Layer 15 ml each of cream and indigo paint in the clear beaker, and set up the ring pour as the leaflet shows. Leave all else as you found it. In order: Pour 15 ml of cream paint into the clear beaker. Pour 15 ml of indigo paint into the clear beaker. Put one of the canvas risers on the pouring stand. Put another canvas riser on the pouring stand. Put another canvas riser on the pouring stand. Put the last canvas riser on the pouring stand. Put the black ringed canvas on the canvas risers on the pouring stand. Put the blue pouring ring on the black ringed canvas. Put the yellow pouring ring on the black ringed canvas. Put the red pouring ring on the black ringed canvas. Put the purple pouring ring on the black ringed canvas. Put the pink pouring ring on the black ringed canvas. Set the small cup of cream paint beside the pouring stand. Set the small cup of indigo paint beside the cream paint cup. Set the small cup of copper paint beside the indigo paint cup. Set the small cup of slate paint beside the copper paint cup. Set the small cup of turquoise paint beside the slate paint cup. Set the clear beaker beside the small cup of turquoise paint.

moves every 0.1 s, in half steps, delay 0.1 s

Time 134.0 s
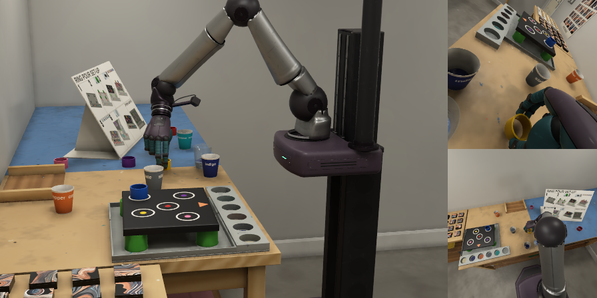C514 R455622709500600500493500400035t515521624i524571625m507571625r490540562l479540556e514511714

R501392396r500500497l500500498e570466476
R501414368e558478468
R501438349r500501498l500501498e542488461
R501456341e527498460
R502470337e514506456
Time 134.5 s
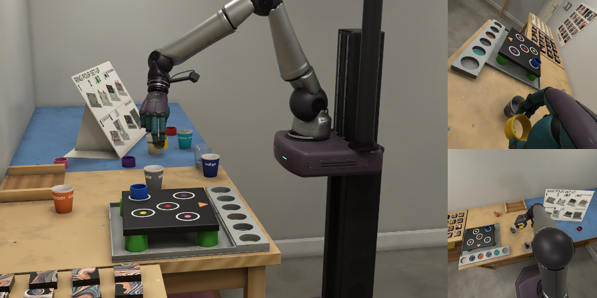C514 R454602690500600500493500400035t515520624i524570626m507571625r491540558l479540553e528504709

R503480335r499501499l500501499e507512452
R502486333e498518445
R501492335e494526439
R501496335r500502499e489534434
R501500335e486540431
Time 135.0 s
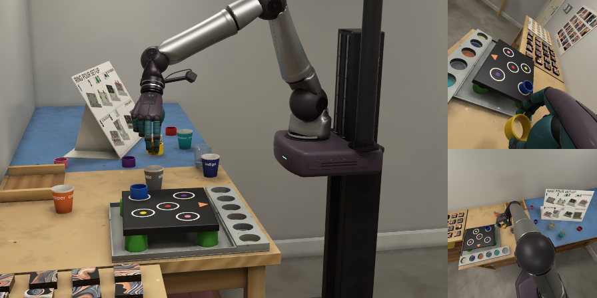C514 R454597650500600501493501400035t515520624i524570626m507571625r490541557l478541551e529507698

R501504335e483548426
R501508335e480558423
R503514335e479568418
R502520339e475580417
R501526348e475590419
